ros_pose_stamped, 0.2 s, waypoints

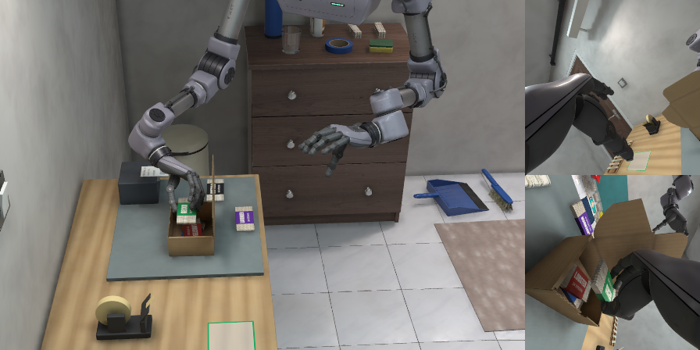R 538 -169 111, 61 36 -71, -41 91 10, 37, tips 14 20 124, 23 79 126, 5 66 124, -13 67 122, -32 68 110. L 442 161 294, 69 -39 -61, -49 36 -79, 96, tips 15 12 123, 26 -105 124, 5 -106 125, -16 -106 122, -40 -102 103. Base. Camera 1920 743 1261, -76 -37 -54, -44 90 0
right_pose: {position: {x: 0.5378, y: -0.1686, z: 0.1112}, orientation: {x: -0.176, y: 0.906, z: 0.126, w: 0.363}}
right_gripper: {position: 0.0374}
right_thumb: {thumb_x: 0.0142, thumb_y: 0.0200, thumb_z: 0.1241}
right_index: {index_x: 0.0234, index_y: 0.0788, index_z: 0.1258}
right_middle: {middle_x: 0.0050, middle_y: 0.0661, middle_z: 0.1243}
right_ring: {ring_x: -0.0126, ring_y: 0.0673, ring_z: 0.1219}
right_little: {little_x: -0.0324, little_y: 0.0679, little_z: 0.1096}
left_pose: {position: {x: 0.4424, y: 0.1613, z: 0.2944}, orientation: {x: -0.423, y: 0.790, z: -0.375, w: 0.237}}
left_gripper: {position: 0.0960}
left_thumb: {thumb_x: 0.0150, thumb_y: 0.0120, thumb_z: 0.1231}
left_index: {index_x: 0.0259, index_y: -0.1054, index_z: 0.1244}
left_middle: {middle_x: 0.0050, middle_y: -0.1062, middle_z: 0.1253}
left_ring: {ring_x: -0.0161, ring_y: -0.1064, ring_z: 0.1217}
left_little: {little_x: -0.0397, little_y: -0.1020, little_z: 0.1032}
base: {forward: 0.0000, left: 0.0000, turn_left: 0.000}

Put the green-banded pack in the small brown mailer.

right_pose: {position: {x: 0.5371, y: -0.1686, z: 0.1111}, orientation: {x: -0.175, y: 0.906, z: 0.127, w: 0.364}}
right_gripper: {position: 0.0225}
right_thumb: {thumb_x: 0.0167, thumb_y: 0.0275, thumb_z: 0.1226}
right_index: {index_x: 0.0224, index_y: 0.0668, index_z: 0.1238}
right_middle: {middle_x: 0.0050, middle_y: 0.0686, middle_z: 0.1243}
right_ring: {ring_x: -0.0128, ring_y: 0.0676, ring_z: 0.1219}
right_little: {little_x: -0.0324, little_y: 0.0685, little_z: 0.1096}
left_pose: {position: {x: 0.4425, y: 0.1614, z: 0.2941}, orientation: {x: -0.423, y: 0.789, z: -0.377, w: 0.236}}
base: {forward: 0.0001, left: 0.0005, turn_left: 0.000}
